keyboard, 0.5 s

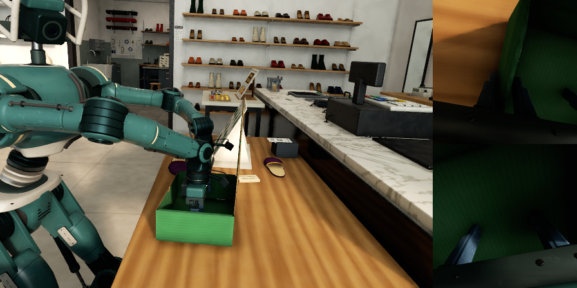R -33 469 875, 2 100 0, -11 0 -99, 80. L -5 438 1053, 15 99 -6, -8 -5 -100, 24. Base. Camera 484, 1 26 96, 100 -5 0

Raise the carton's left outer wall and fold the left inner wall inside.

L> d6 f7 w6 i3 l6 x16
